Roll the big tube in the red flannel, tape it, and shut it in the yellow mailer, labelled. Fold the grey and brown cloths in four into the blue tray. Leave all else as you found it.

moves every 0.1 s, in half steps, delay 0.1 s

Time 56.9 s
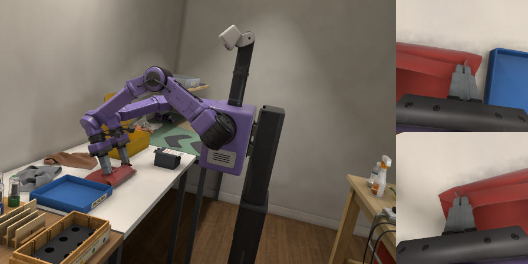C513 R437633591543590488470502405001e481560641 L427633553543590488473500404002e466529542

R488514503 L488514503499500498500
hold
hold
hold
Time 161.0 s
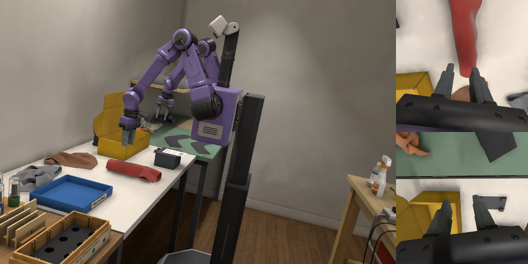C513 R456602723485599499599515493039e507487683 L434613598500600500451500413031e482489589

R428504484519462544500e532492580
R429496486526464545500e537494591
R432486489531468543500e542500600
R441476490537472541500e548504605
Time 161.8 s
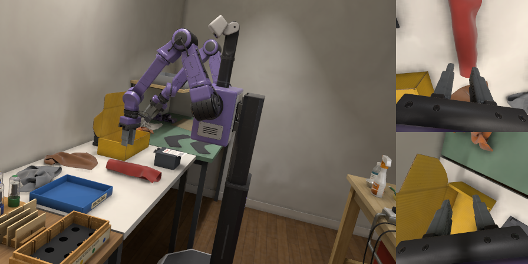C513 R437599720444582514580549535039e518487710 L434613598500600500451500413031e482489589

R497462509490566503500e525536578
R513472500474580495500e515534564
R528482490466586489500e508534554
R543486475459582483500e506532548
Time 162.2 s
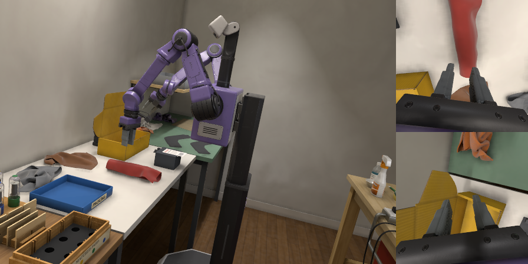C513 R435592721449580531586551506039e523493725 L434613598500600500451500413031e482489589

R551486462459576475500e505532544
R557480452458564471500e508530541
R559470445461546466500e511530538
R558458443464526463500e516530539
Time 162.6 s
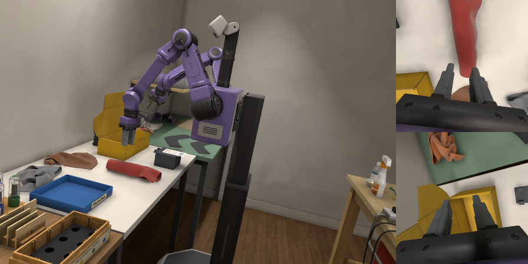C513 R442590716469590530585540466039e524497730 L434613598500600500451500413031e482489589

R556444444468506463500e520530538
R552432449471486467500e523530537
R546426457474472470500e524528532
R540428465479464477500e523526529
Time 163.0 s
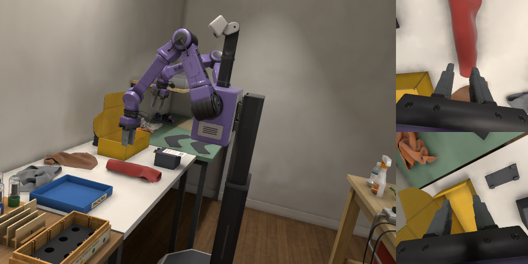C513 R451581707490599513588515455039e528502738 L434613598500600500451500413031e482489589

R534434473482462482500e519522523
R526446482486466487500
R519460488489474491500
hold
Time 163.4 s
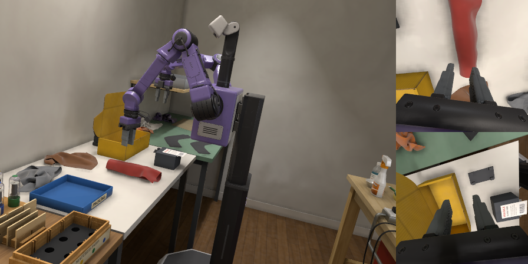C513 R456572703498600503595503470039e531505740 L434613598500600500451500413031e482489589

R505488496
hold
hold
hold
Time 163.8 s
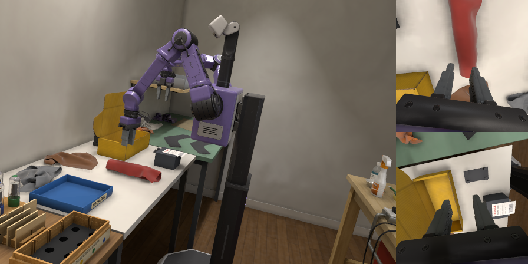C513 R457569702500600500597500476039e532505741 L434613598500600500451500413031e482489589

R487496498501500502500e488508503
R471490494502500506504e478512504
R449480490501500510500e465504496
R431472485501500512500e458492483
R420466482502500514500e452484472
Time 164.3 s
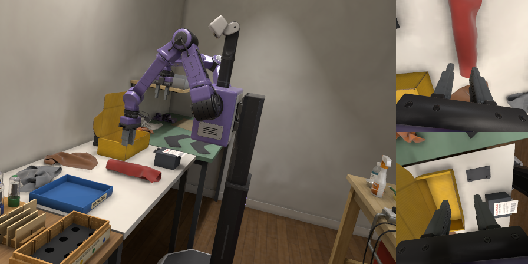C513 R454568702498600501597502476043e529506741 L435613598500600500451500413031e482489589

R413464482505498515505
R411464481505498517500
R409464483505500517500
R410468485503500518500
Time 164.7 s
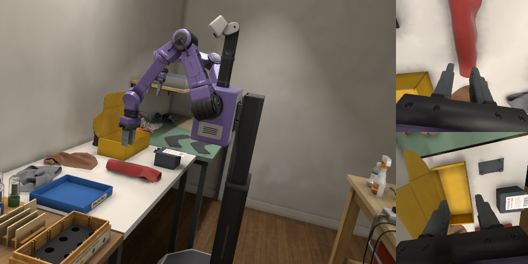C513 R440562699490599503597511477048e519503735 L434613598500600500451500413031e482489589

R408476492503500518500
R406484501504500520500
R405494509504500520500e451512481
R402498514504500520500
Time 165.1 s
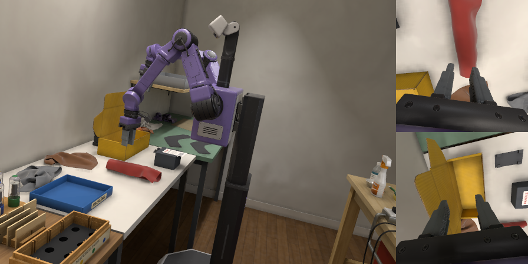C513 R428558697482598504596518477048e514502731 L434613598500600500451500413031e482489589

R405504518504500520500
R417520516503500518500
R433540514
R449562511502500508500
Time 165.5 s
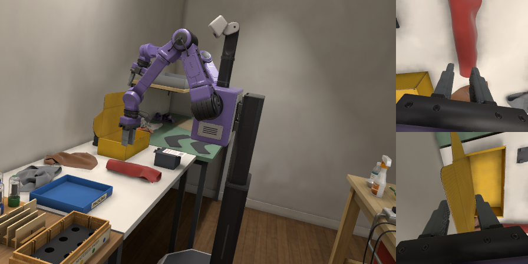C513 R413559700473596506593527477048e506504728 L434613598500600500451500413031e482489589

R461574509
R471572509
R479560506
R488540503
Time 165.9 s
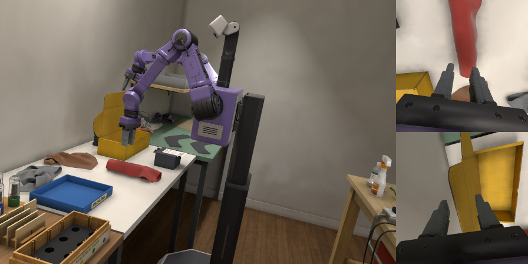C513 R406569701471595507593530478048e501508727 L434613598500600500451500413031e482489589

hold
hold
hold
hold
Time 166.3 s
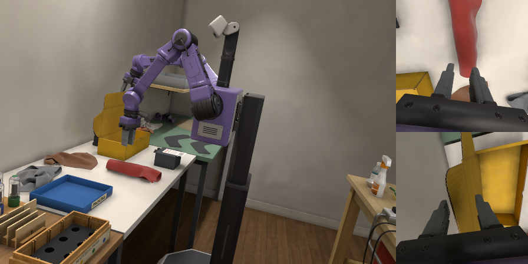C513 R405574701470595507593531478048e499510727 L434613598500600500451500413031e482489589

R506500500e504504507
R512500499
R522502496
R529502491
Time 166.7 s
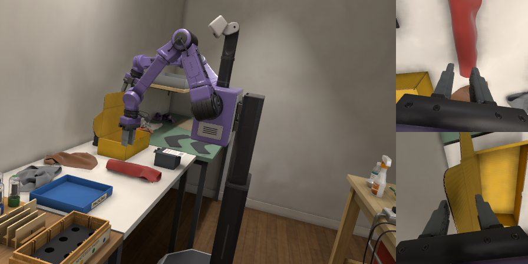C513 R406574701470595507592531478048e500510728 L434613598500600500451500413031e482489589

R535504490
R536504489
R537504491
R537504491
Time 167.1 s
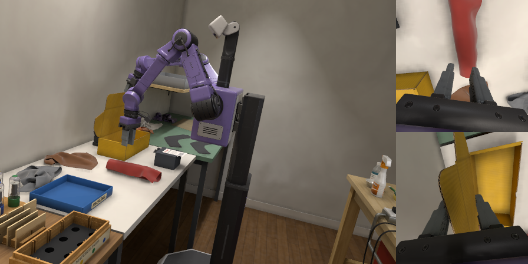C513 R411574700470595507592531477048e503509729 L434613598500600500451500413031e482489589

R537504491
R537504491
R539504491
R539506491e524498516
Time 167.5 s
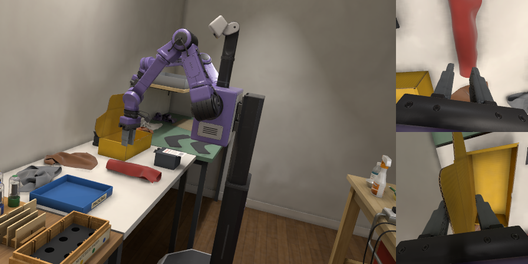C513 R416575699470595507592531478048e507507731 L434613598500600500451500413031e482489589

R537506491
R535508492
R535508492
R535510492
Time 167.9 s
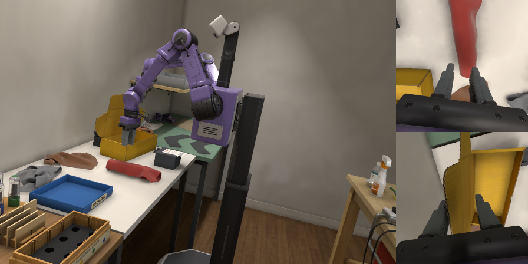C513 R422576697470595507592531478048e510507733 L434613598500600500451500413031e482489589

R531508491
R525506493
R517504495
hold
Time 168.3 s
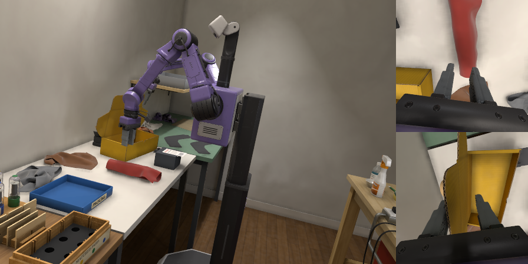C513 R427577696470595507592531478048e513506735 L434613598500600500451500413031e482489589

hold
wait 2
R490500503
R478498504
R467496495
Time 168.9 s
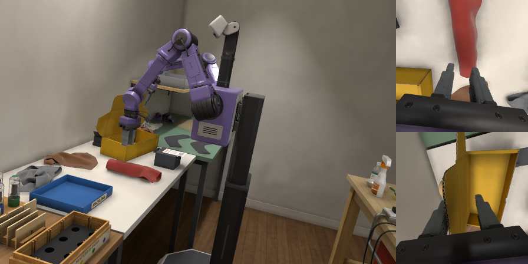C513 R427577696470595507592531478048e514506735 L434613598500600500451500413031e482489589

R461494480
R461496461500502500500
R465498446e457494461
R471498436501504502500e456492457
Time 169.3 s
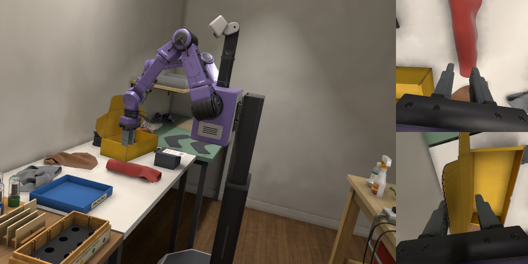C513 R422577695470595507593530477048e509505731 L434613598500600500451500413031e482489589

R474500433
R473498431501504502500
R473500431
R473500431500504500500
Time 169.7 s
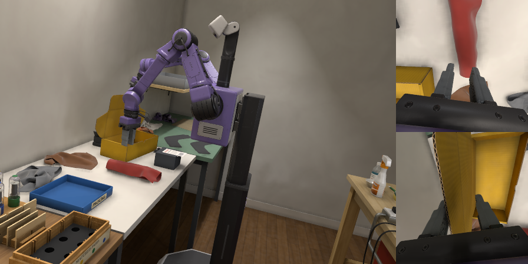C513 R417577685470595508592531476048e502504724 L434613598500600500451500413031e482489589

R473500431
R473500431500504500500
R474500433e464506448
R474500433498504501500
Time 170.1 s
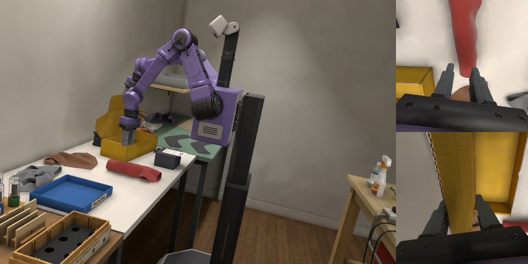C513 R413577673471595509591531474048e495503713 L434613598500600500451500413031e482489589

R474500433
R477500442
R482500453501502502500
R489500470
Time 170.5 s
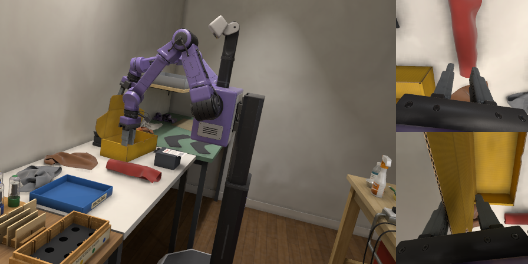C513 R409577664471595509591530472048e491504707 L434613598500600500451500413031e482489589

hold
hold
hold
hold
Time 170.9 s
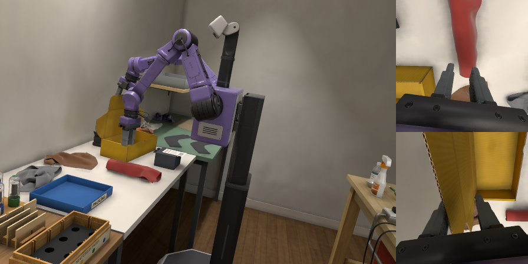C513 R408577660470595509591531471048e489504704 L434613598500600500451500413031e482489589

R506500498500498500500
R512500497
R520498496500494500500
R527498494500492500500
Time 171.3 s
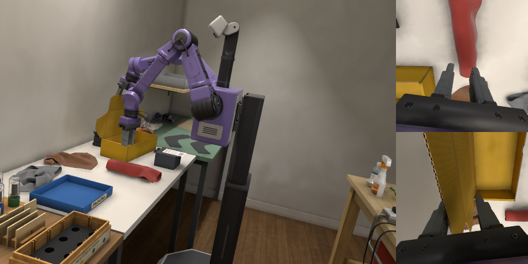C513 R408577660470595509591531472048e490504704 L434613598500600500451500413031e482489589

R532498495500490500500
R534500494500490500500
R534500494499490498500
R534500494499490498500e514494521
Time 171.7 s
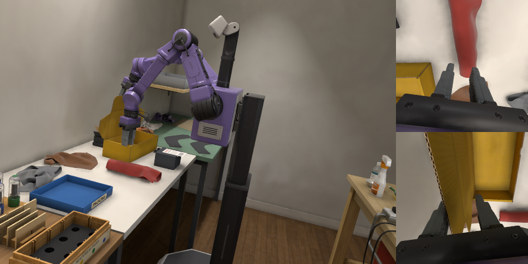C513 R414577659470595507592531477048e493502707 L434613598500600500451500413031e482489589

R535500492500490500500e514494519
R535500492500490500500
R536500494500490500500
R536500494500490500500
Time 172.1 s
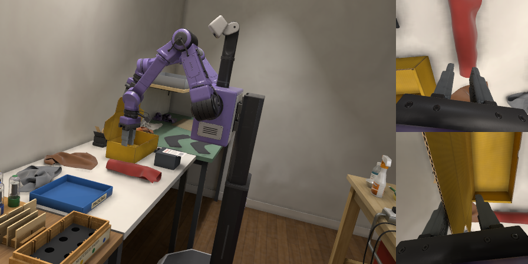C513 R418577658469595506593531482048e495501709 L434613598500600500451500413031e482489589

R534500494500490500500
R534500494500492500500
R533500492499492498500
R533500492499492498500
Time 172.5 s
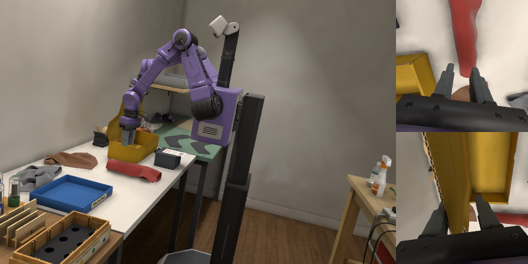C513 R423576657469595504594532486048e497500711 L434613598500600500451500413031e482489589

R529500493499492498500
R524500495500492500500
hold
hold
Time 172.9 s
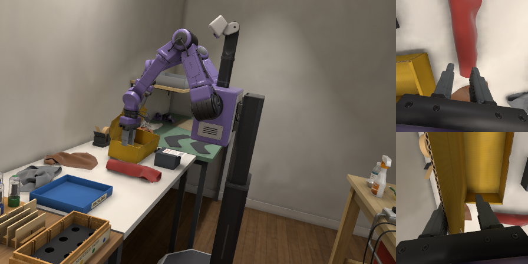C513 R428576656469595503595531490048e499499713 L434613598500600500451500413031e482489589

hold
R502500499
hold
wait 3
R490500503500500500503
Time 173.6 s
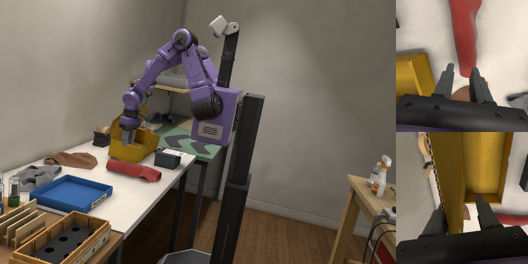C513 R428576656469595503595531491048e500499713 L434613598500600500451500413031e482489589

R478498504500500500507
R462492507
R456484507e480516496
R466466506
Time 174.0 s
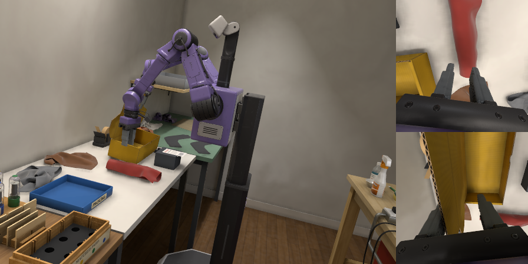C513 R426576657469595503595531491055e499499713 L434613598500600500451500413031e482489589

R486450502
R504436499
R514432498
R523438501499502498500
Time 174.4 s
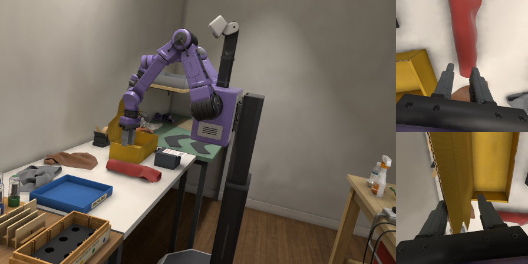C513 R422570657469595502595531491055e498500713 L434613598500600500451500413031e482489589

R533450507500504494503
R548466513499508488500
R560478520497512482500e528488519
R568486524496514480500e530490524
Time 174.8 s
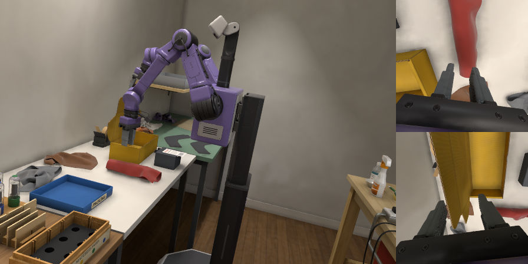C513 R428561658472596503595528489058e504496714 L434613598500600500451500413031e482489589

R572490525496514478500e531492526
R574492524498514478500e534492523
R574496524498514478503
R569506523498510480500
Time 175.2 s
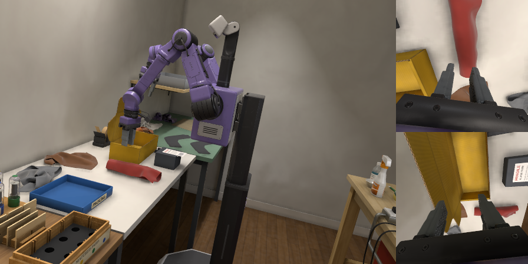C513 R437560661481598502597519482058e508495717 L434613598500600500451500413031e482489589

R567520522497508482500
R563532521497504484500
R561540522498502486503
R558542520498500486500
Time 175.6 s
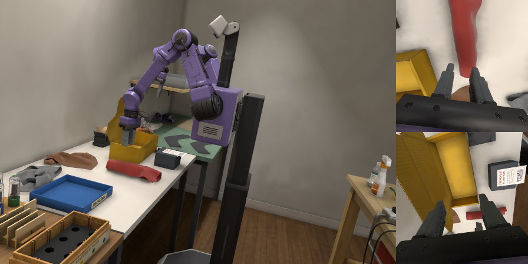C513 R447561665491600502597509477061e513495721 L434613598500600500451500413031e482489589

R556542519499500488500
R549538517497500488500
R539530513
R526520509498500494500
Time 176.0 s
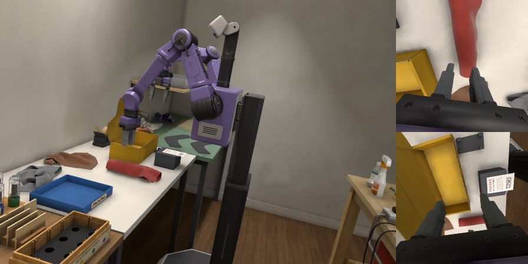C513 R456568668497600500597503477064e516496725 L434613598500600500451500413031e482489589

hold
hold
hold
hold
